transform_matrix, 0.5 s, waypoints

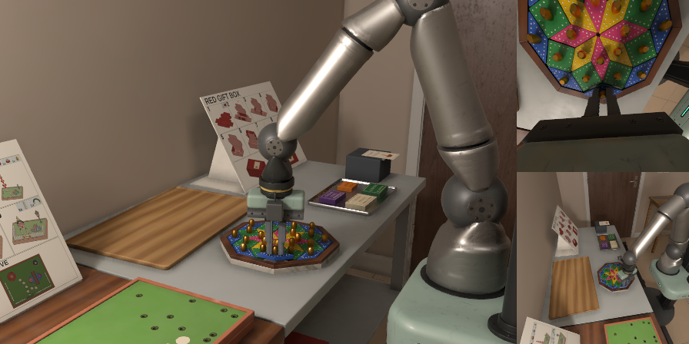R 396 105 44, 1 -4 -100, -92 -38 0, 12. Camera -93 1085 526, 46 -84 -28, -88 -48 1
matrix: 0.384 -0.923 0.013 0.396 -0.923 -0.384 -0.038 0.105 0.040 0.002 -0.999 0.044; gripper: 0.012

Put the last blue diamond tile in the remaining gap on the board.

matrix: 0.384 -0.923 0.014 0.396 -0.923 -0.384 -0.037 0.105 0.040 0.002 -0.999 0.033; gripper: 0.000
